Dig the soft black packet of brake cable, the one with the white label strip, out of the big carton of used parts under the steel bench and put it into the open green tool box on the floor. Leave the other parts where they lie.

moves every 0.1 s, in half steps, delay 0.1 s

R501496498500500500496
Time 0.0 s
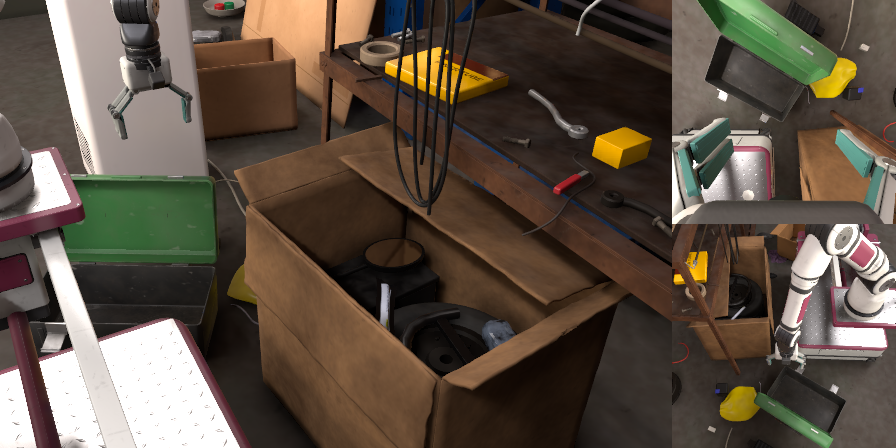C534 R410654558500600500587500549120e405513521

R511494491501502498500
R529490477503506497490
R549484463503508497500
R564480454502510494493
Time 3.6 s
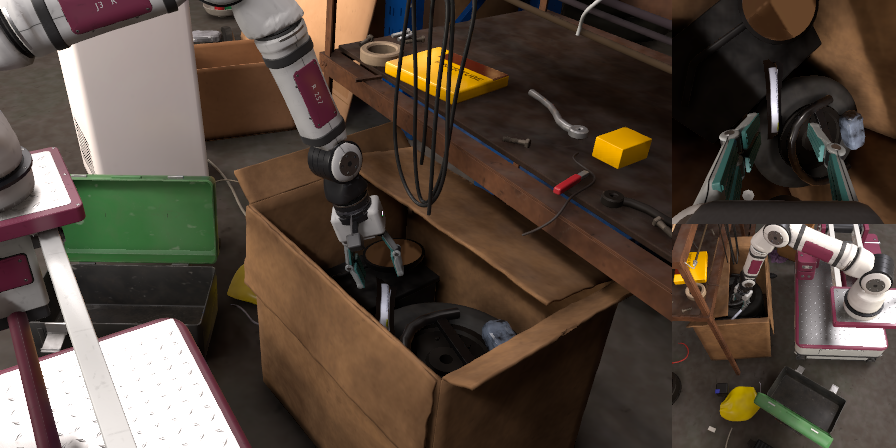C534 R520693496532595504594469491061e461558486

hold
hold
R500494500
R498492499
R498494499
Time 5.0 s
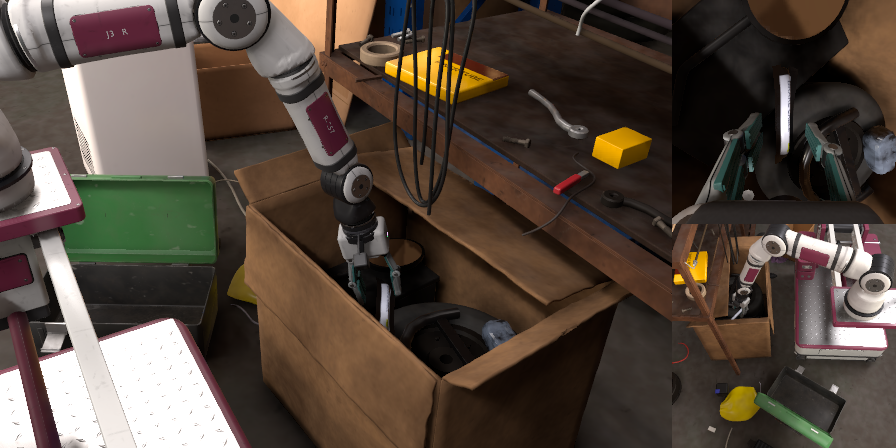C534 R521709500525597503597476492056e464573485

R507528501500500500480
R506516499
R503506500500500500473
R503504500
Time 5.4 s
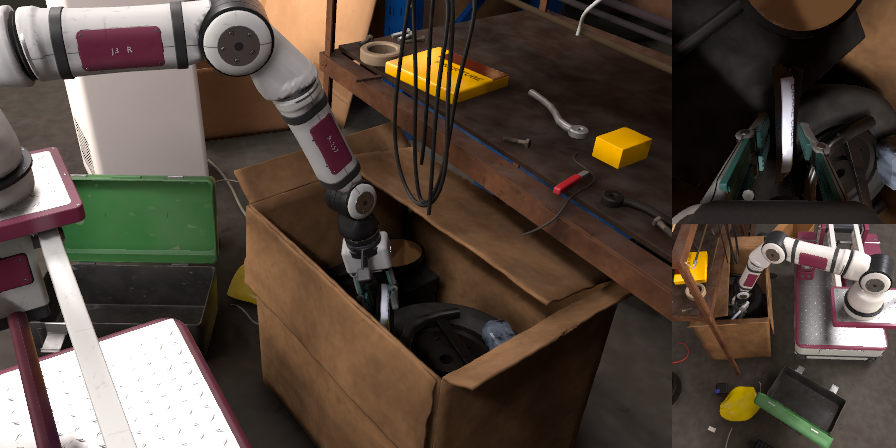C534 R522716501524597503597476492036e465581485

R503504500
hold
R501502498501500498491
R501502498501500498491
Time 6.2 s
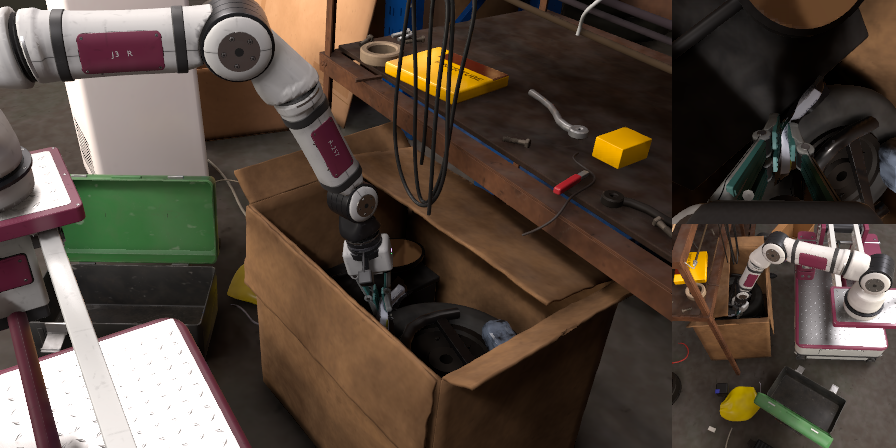C534 R522717501524597503597477492010e465583484

hold
hold
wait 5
R496482499500500497500
R491462498501500496500
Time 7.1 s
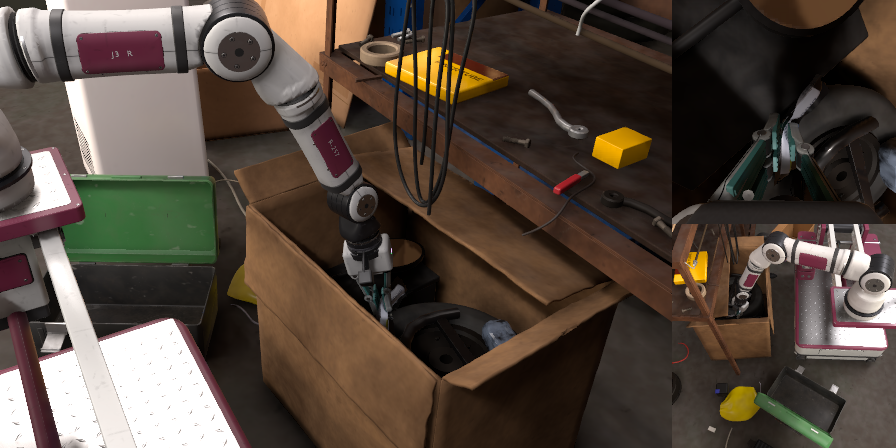C534 R522717501524597503597477492010e465583484

R486442498504500495500
R483428496
R477412494503500497500
R471404491504500495500
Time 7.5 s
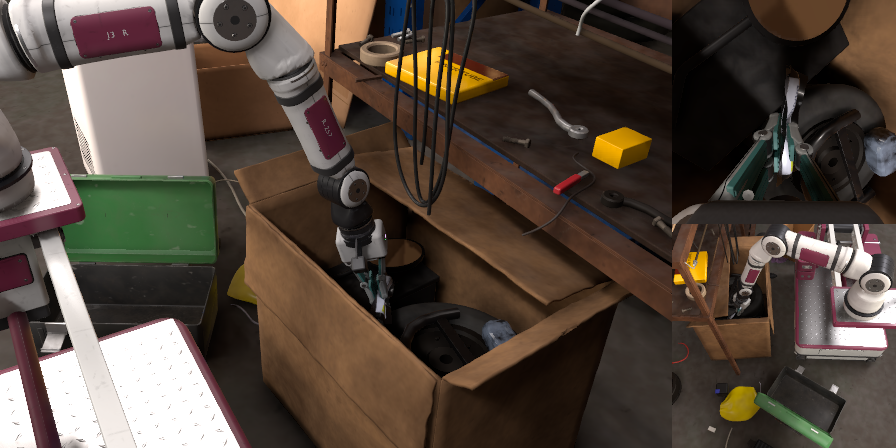C534 R520706500527596505596474491008e464570485

R468402489504500495500
R466402487503500497500
R465404486503500497500
R463404488503500497500
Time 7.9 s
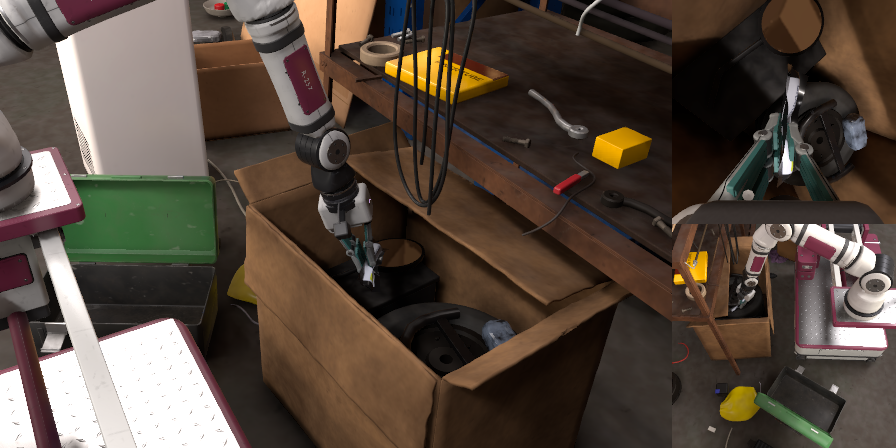C534 R513686498530595507595470491008e458548485

R463408488
R468414489501500498500
R471422488504500498500
R475432489504500498500
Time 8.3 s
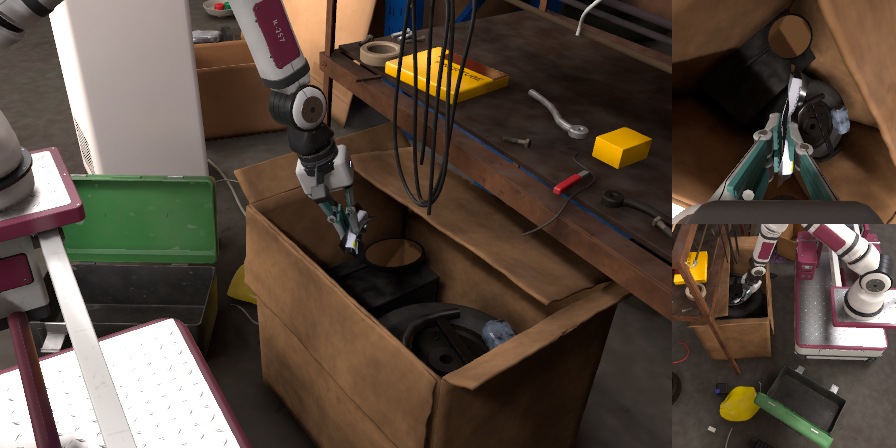C534 R505666496533594508594468491008e449529482

R479444491
R483456496501500498500
R490474497
hold
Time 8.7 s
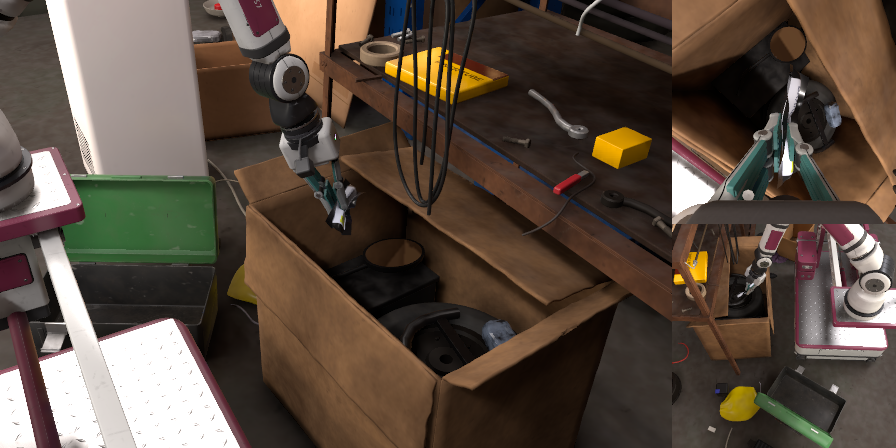C534 R500654494534593510594467490008e441519478

hold
R501496498
hold
hold
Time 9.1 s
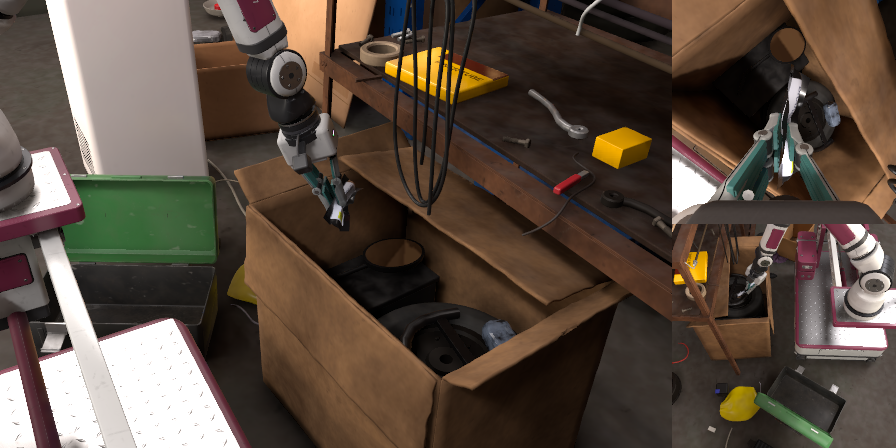C534 R500653494534593510594467490008e441518478

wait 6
R480488509499496502500
R458478519499490502500
R442468529499486502500
R428462536497482503500
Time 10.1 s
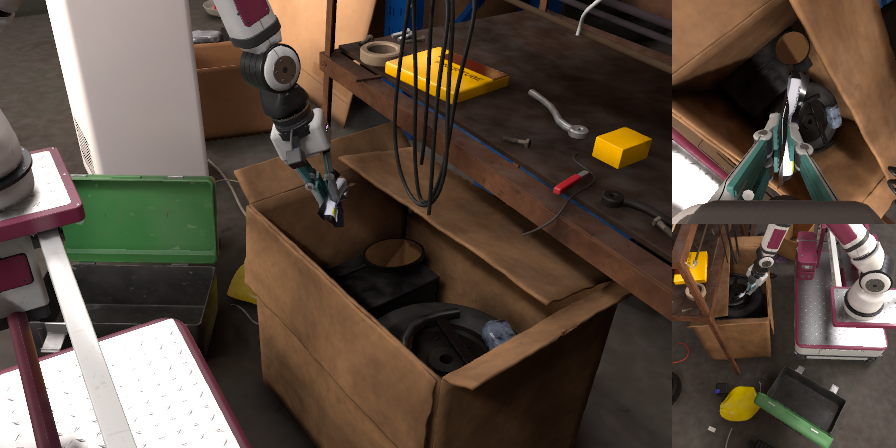C534 R495651496533594510594467494008e438516479

R420460543496480505500
R413460548496478505500
R408464551495476503500
R407470552493476505500
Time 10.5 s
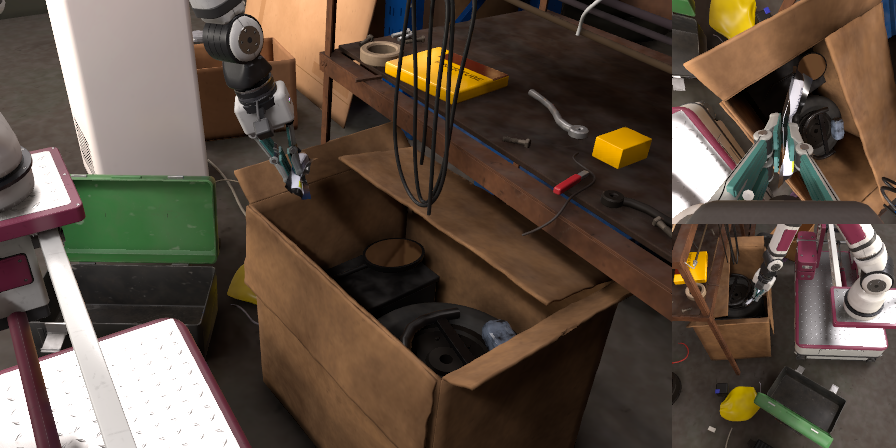C534 R478644505529595513595469508008e426506483

R408478554495474506500
R409484557495472506500
R409492559495472506500
R412498559495470506500
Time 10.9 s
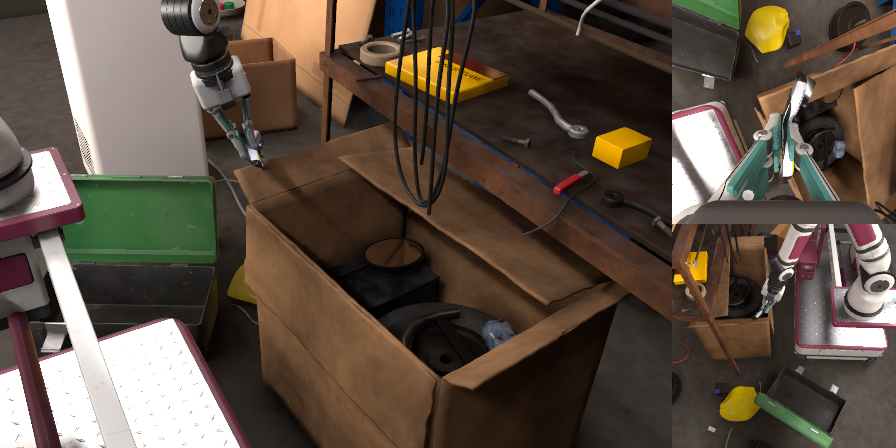C534 R458639517524596513592473528008e413500489

R413506560494470508500
R412512562494468508500
R413518560495468506500
R413524558495468506500
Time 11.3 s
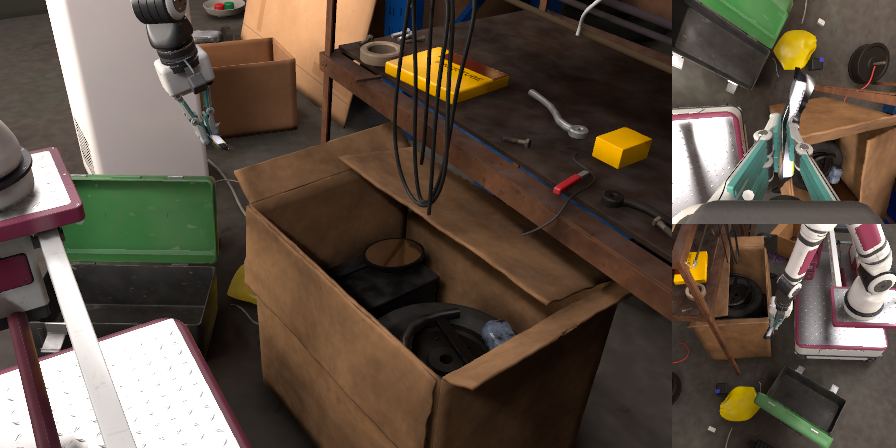C534 R439641530516598513584479550008e406500497

R412536552494468508500
R415546546495468506500
R420556537495470506500
R423564532495470506500
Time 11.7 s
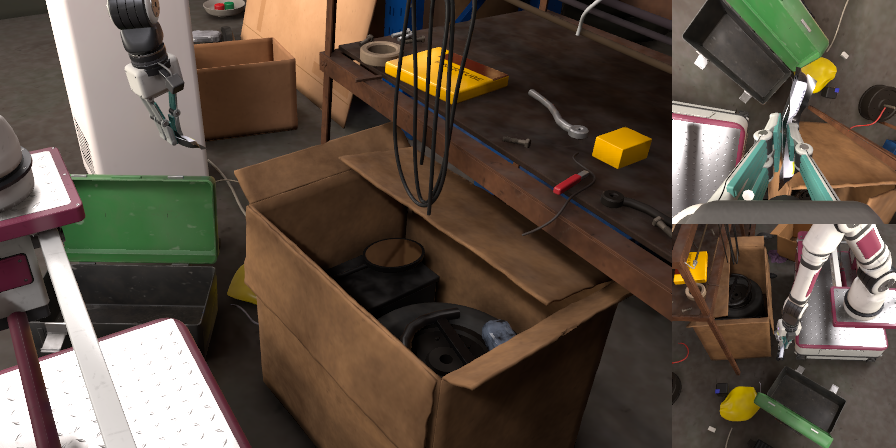C534 R420649542509599511571485569008e401505511

R431572523496472505500
R432578516496474505500
R437582510496476505500
R444584505495478503500
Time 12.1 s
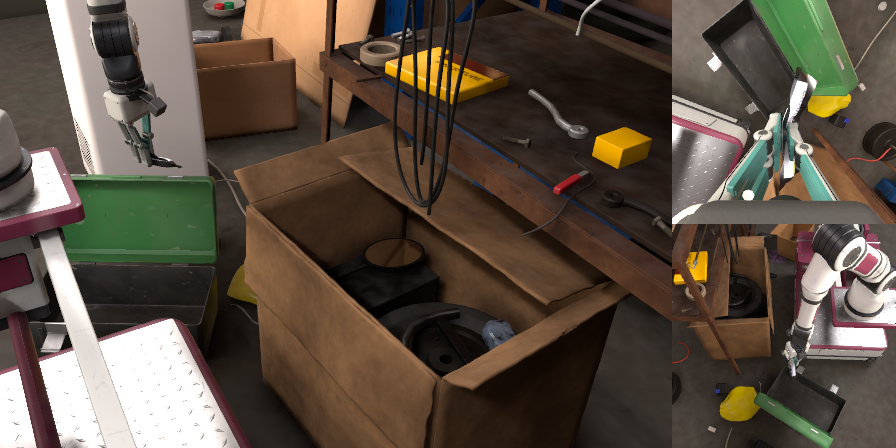C534 R404665548503600509555491583008e394518531

R449588502496478502500
R450592500497480503500
R456594497497482503500
R459592497497484503500
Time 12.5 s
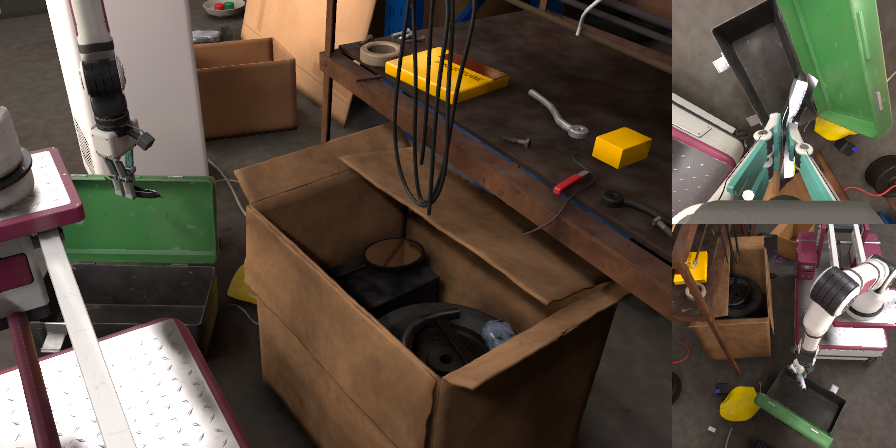C534 R392686549499600505541495591008e384537548

R463594498497484503500
R466598497497486503500
R471600497499488502500
R476600498499490502500
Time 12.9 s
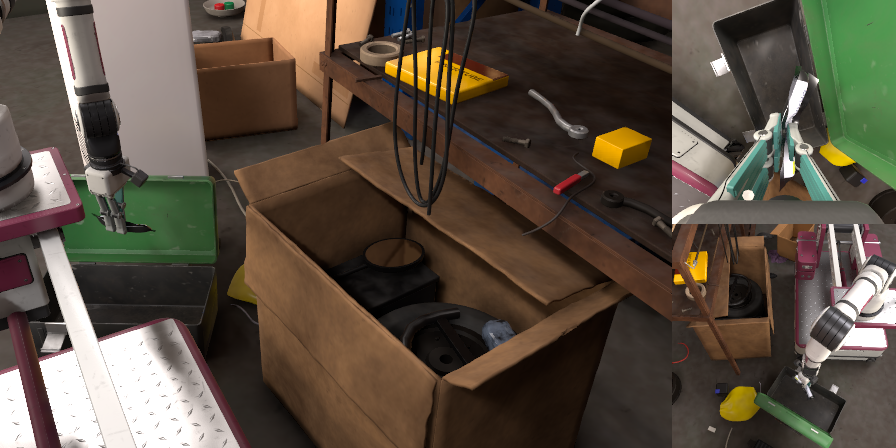C534 R384708548496600502530499595008e377560558

R480600499499492502500
R483600499500492500500
R487600497502494501500
R491602498502496501500
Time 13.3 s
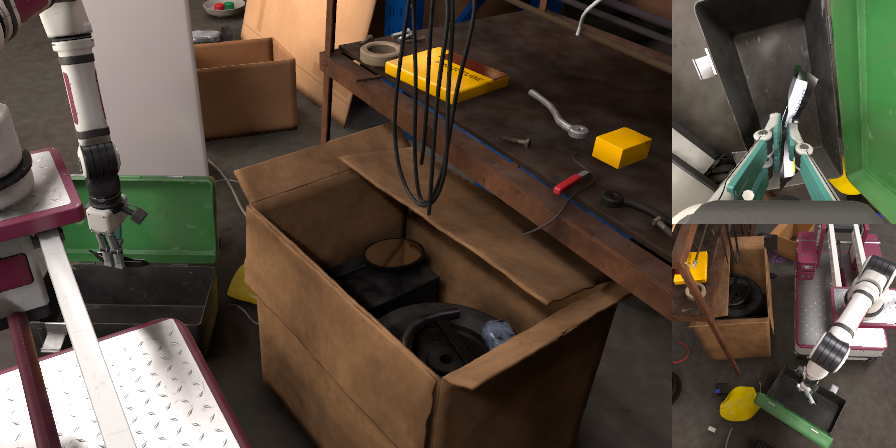C534 R379728548495600501525501597008e372583561

R496602499500498500500
R497598497
R498588499
R501580498
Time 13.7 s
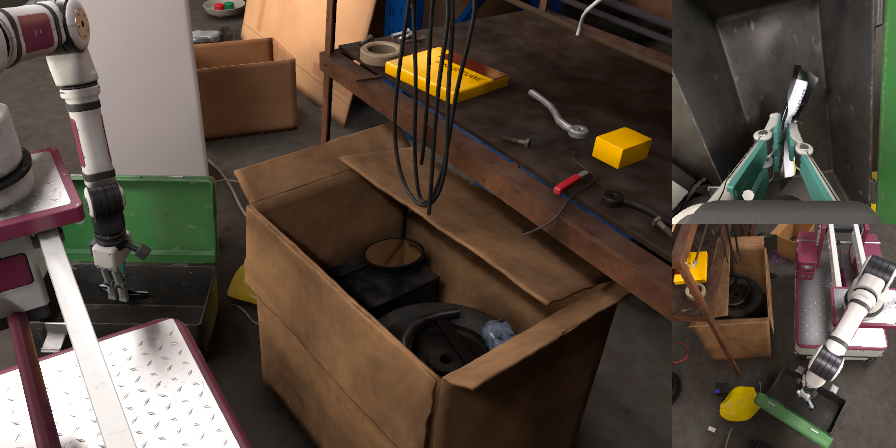C534 R377754548495600500522501598008e372606559

R500566500
R498554499
R500540500
R501528498
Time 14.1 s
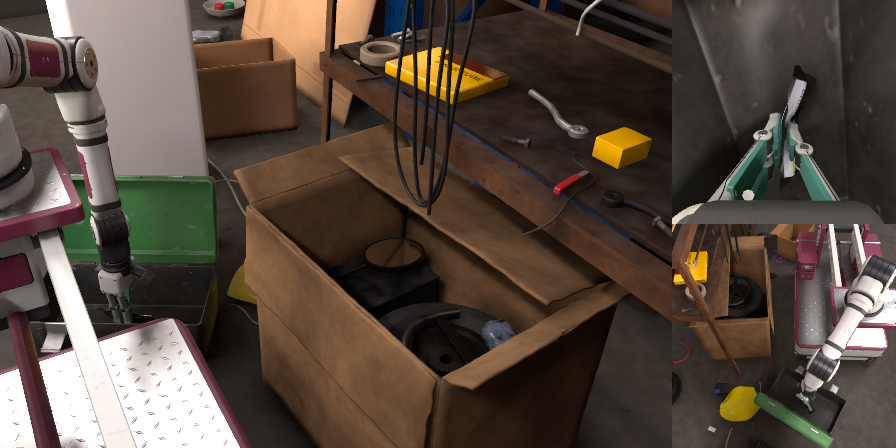C534 R377770548495600500522501597008e374622554

R500514500
hold
hold
hold
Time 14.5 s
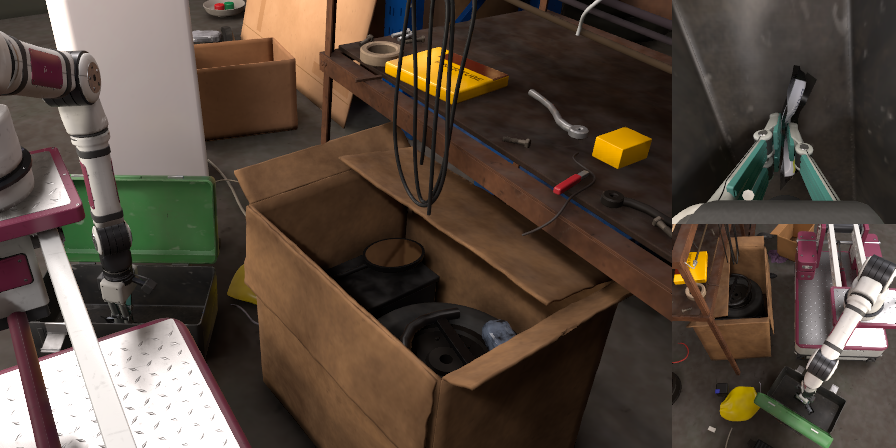C534 R377774548495600501522501597008e375626552

hold
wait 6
R500496500500498500540
R500496500500498500540
R500496500502500501540
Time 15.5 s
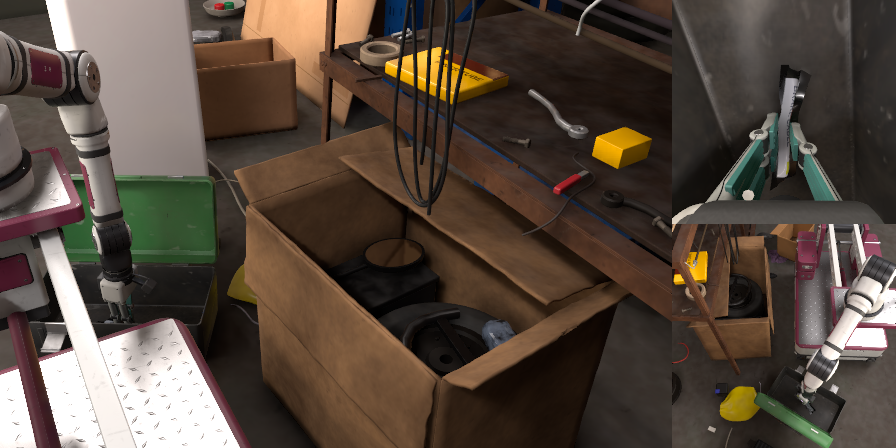C534 R377774548495600500521501598023e375626552

R500496500502502501523
R500498500500500500500
hold
R500494500500500500508
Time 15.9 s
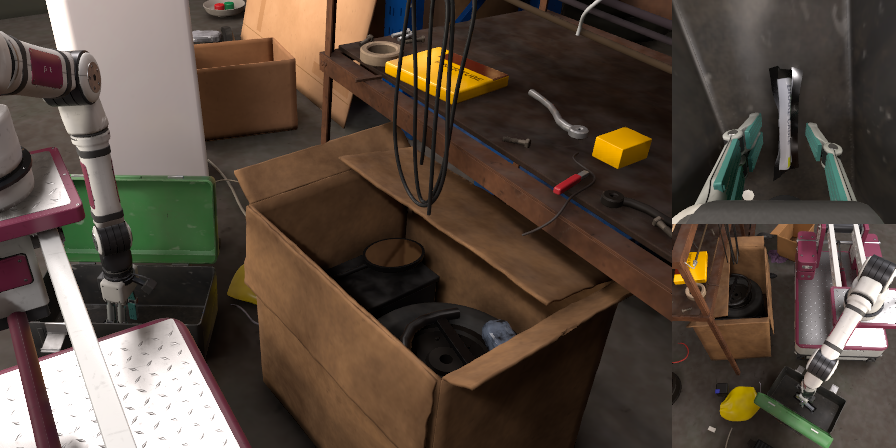C534 R377774548495600501522500598056e375626552

R500478500
R500460500
R500436500
R502418501
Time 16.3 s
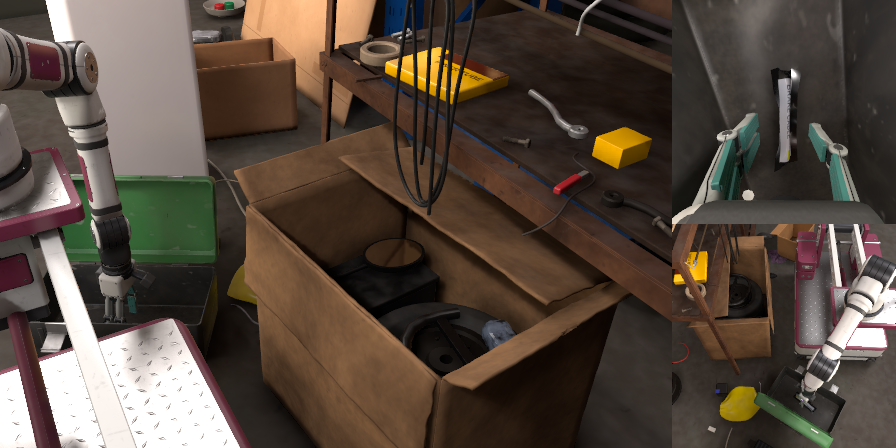C534 R377770548495600501522500598064e374622554

R502402501
R500394500
R500392500e500400518
R500398500e505404512
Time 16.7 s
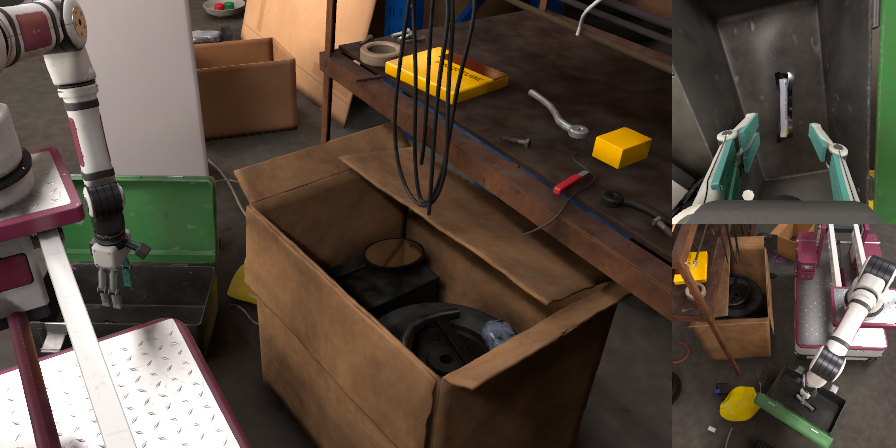C534 R377747548495600501522500598064e371603559

R500412500
R500434500
R500462500
hold
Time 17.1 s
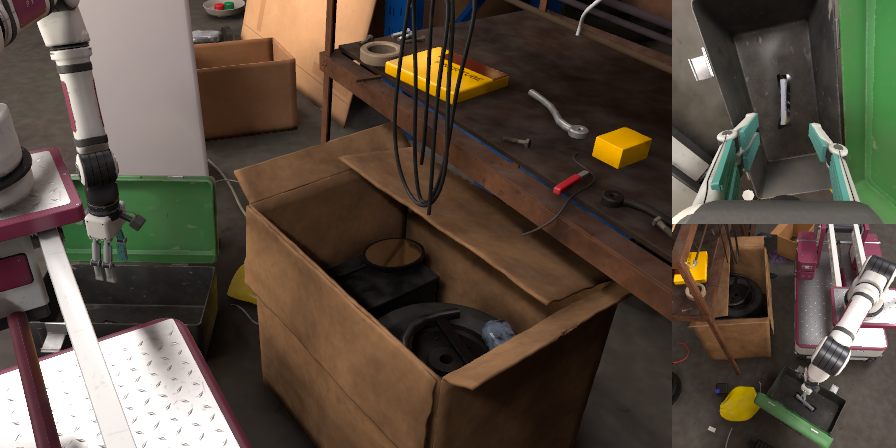C534 R378731548495600501521500598064e371585561

hold
hold
hold
hold
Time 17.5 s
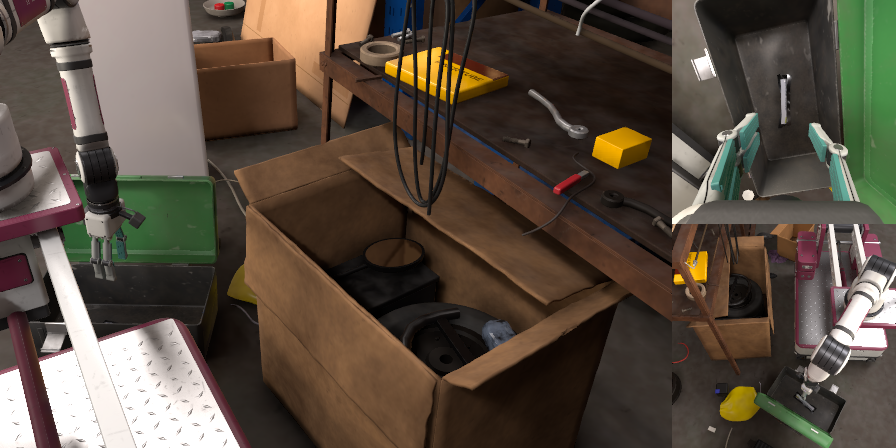C534 R377731548495600501521500598064e371583561

hold
hold
hold
hold
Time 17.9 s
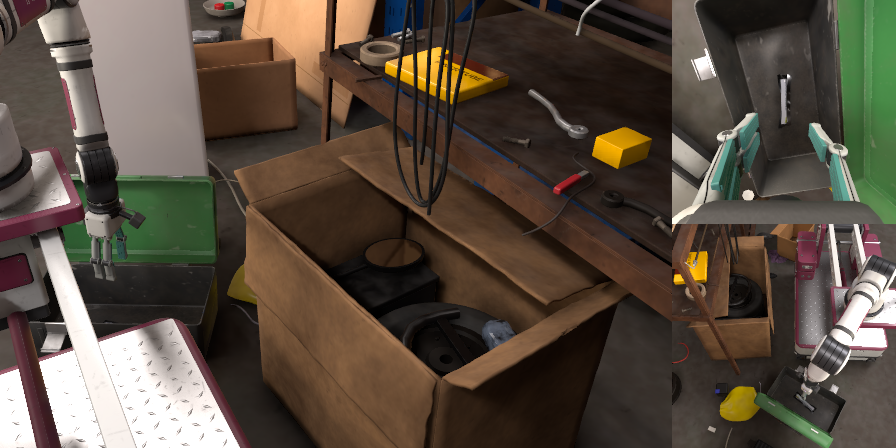C534 R377731548495600501521500598064e371583561

done
